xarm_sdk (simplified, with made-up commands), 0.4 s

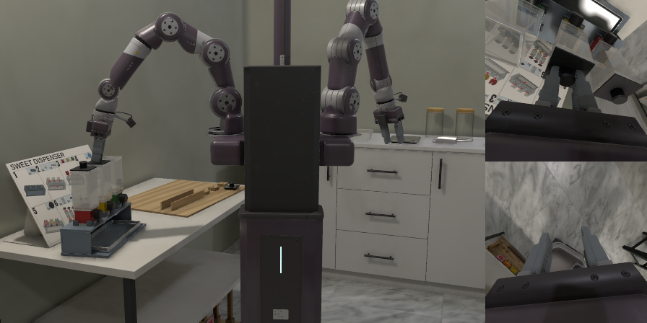R 284 -415 290, 13 -27 -95, -71 -70 11, 48. L -35 594 280, -3 22 -98, -99 -14 -1, 24. Base. Camera -1736 3 592, 98 7 -19, 7 -100 -1
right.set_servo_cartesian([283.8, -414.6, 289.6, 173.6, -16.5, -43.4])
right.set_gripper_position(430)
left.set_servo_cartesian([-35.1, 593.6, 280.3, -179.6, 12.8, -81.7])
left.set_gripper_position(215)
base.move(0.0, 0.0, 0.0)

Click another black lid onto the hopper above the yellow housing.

right.set_servo_cartesian([284.0, -414.4, 289.6, 173.5, -16.5, -43.4])
left.set_servo_cartesian([-35.0, 592.5, 264.7, -179.5, 12.3, -81.7])
left.set_gripper_position(110)
base.move(-0.1, 0.0, 0.0)
